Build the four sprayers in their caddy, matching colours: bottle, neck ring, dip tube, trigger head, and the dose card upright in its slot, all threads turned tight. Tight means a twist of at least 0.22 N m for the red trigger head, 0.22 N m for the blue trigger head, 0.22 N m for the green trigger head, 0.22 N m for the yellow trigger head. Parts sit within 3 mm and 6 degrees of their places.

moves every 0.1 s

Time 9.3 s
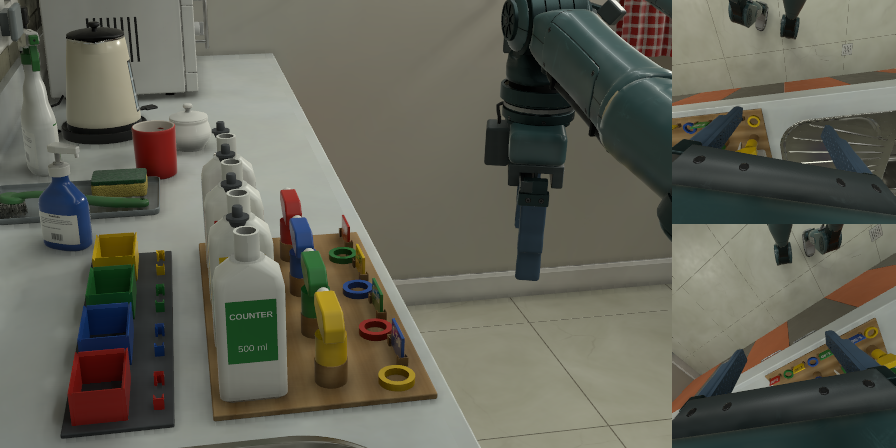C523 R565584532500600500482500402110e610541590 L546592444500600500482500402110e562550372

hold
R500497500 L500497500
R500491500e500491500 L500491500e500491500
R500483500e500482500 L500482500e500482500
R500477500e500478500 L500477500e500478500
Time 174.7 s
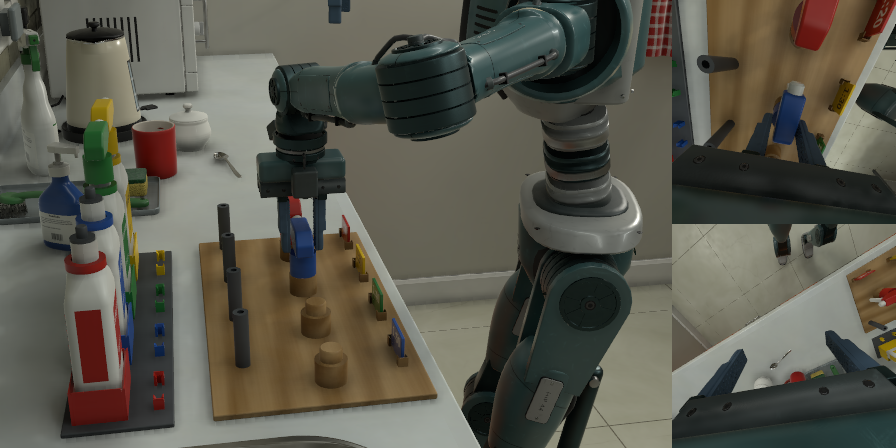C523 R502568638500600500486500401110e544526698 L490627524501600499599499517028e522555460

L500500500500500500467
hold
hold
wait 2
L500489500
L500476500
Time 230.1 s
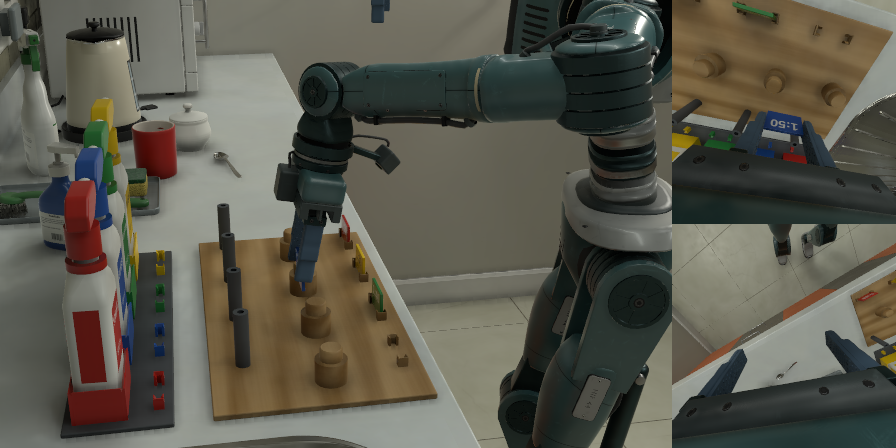C523 R520568639500600500487500401110e562526700 L487618490482598496517499401049e562551450

L441497506e450487522
L442508503e451490526
L444517500
L447527498
L451532496
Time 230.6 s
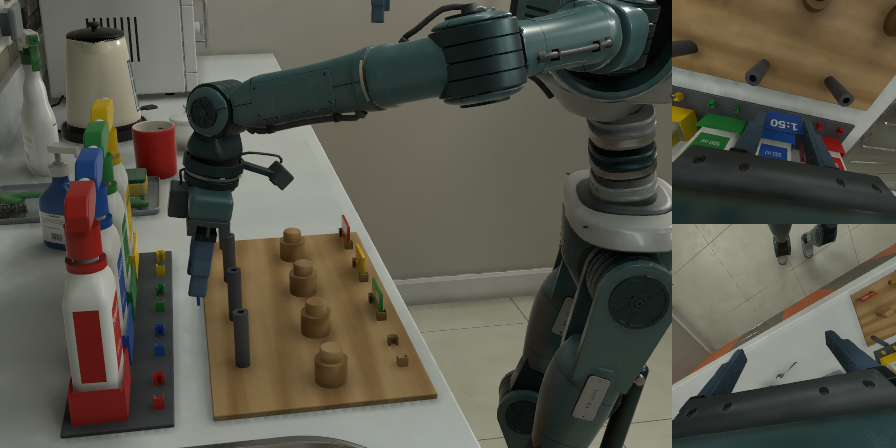C523 R520568639500600500487500401110e562526700 L457626491482598496517499401049e535549465

L462529495
L474521495
L487511496
hold
L500501499
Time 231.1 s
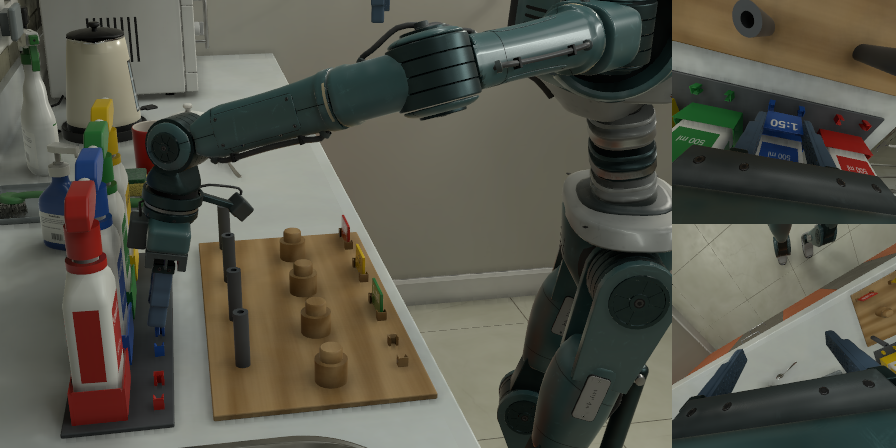C523 R520568639500600500487500401110e562526700 L447634489481598496517499401049e526555475

hold
hold
L501504499
L502507498
L501509498
L500510499
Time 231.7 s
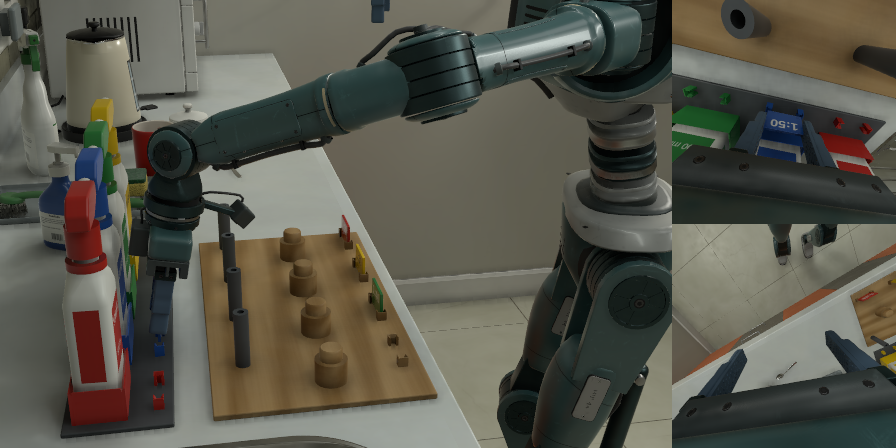C523 R520568639500600500487500401110e562526700 L447636489481598495517499401049e526556475

L500510500
L500509500
L500505500
hold
hold
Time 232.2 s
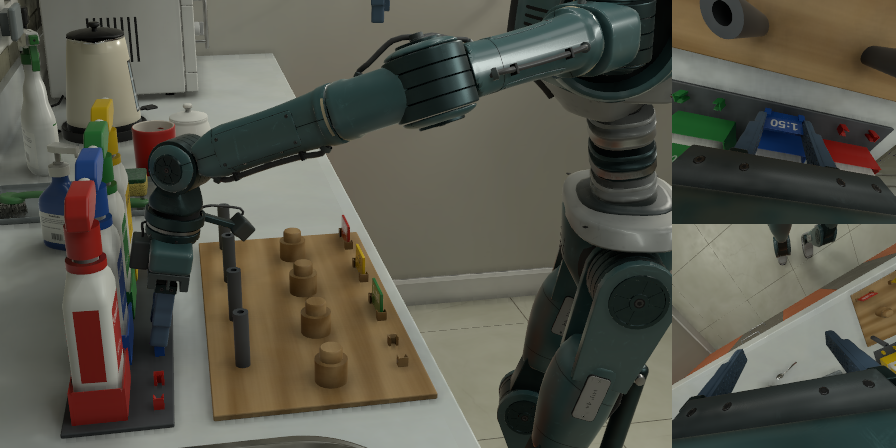C523 R520568639500600500487500401110e562526700 L447640489481598495517499401049e525558476

L501500500500500500513
hold
L500500500
hold
hold
hold
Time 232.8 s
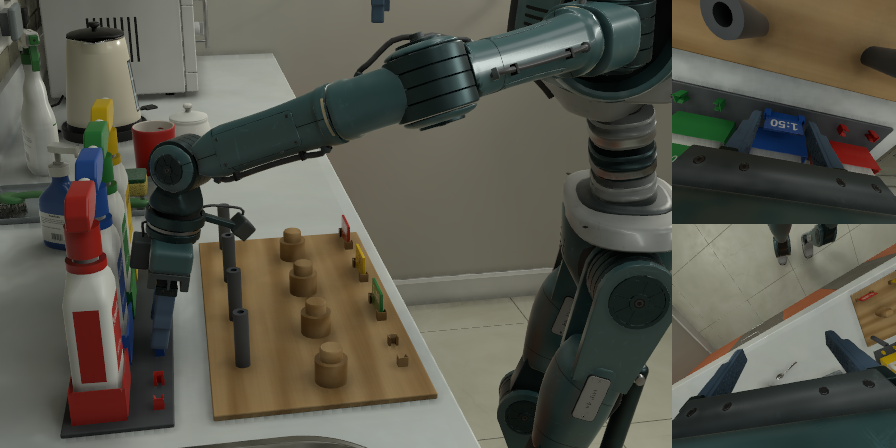C523 R520568639500600500487500401110e562526700 L447640489481598495517499401062e525558476

L500487500
L502474500
L508468503
L516469506
L530471509e521481479
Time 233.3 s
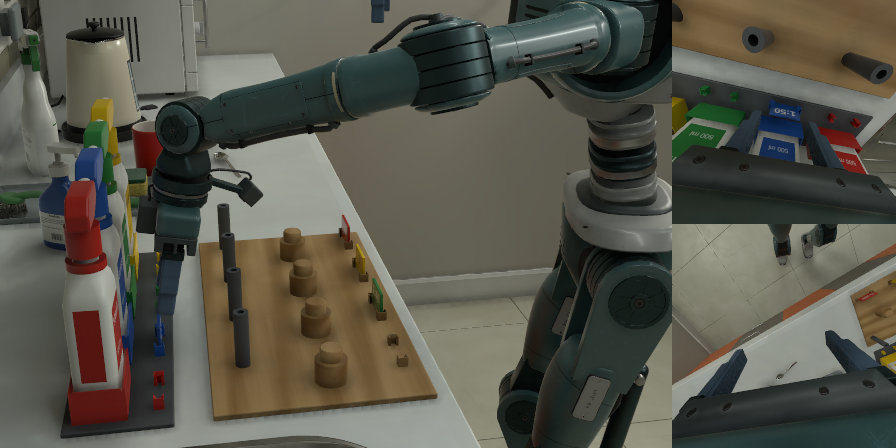C523 R520568639500600500487500401110e562526700 L451627490481598495517499401062e529551471

L543474512
L550484515
L554494516
L556503517
L555508517
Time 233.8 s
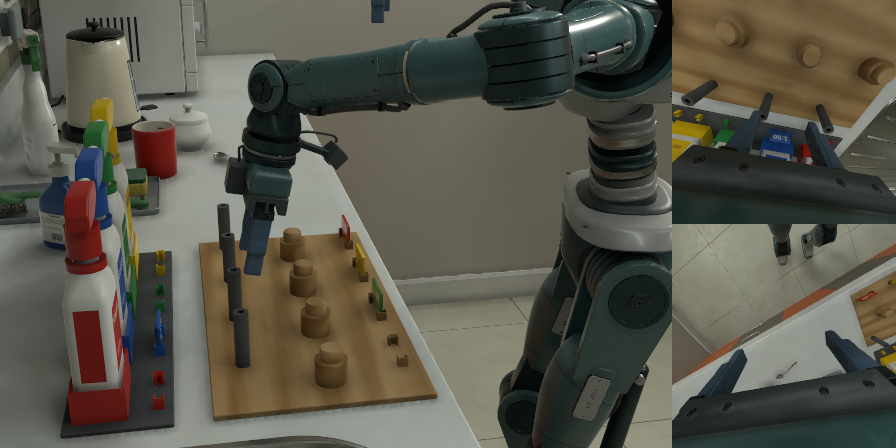C523 R520568639500600500487500401110e562526700 L478620499481598496517499401062e547548457

L555513517
L555516517
L552517517
L549518517
L540516514
